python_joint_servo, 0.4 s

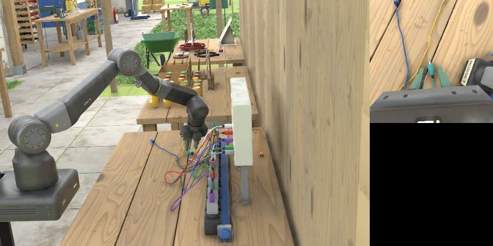R joints -39 71 46 29 61 -92, 575 471 37, -20 39 -90, 89 46 0, 33. Torso joints 503. Base. Camera 742 -1509 794, -9 95 -31, 100 7 -7
arm.servo_j([-0.685, 1.231, 0.804, 0.513, 1.065, -1.604])
arm.gripper.move(0.033)
torso.move(0.503)
base.move(0.000, 0.000, 0.000)

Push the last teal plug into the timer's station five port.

arm.servo_j([-0.686, 1.264, 0.797, 0.520, 1.041, -1.619])
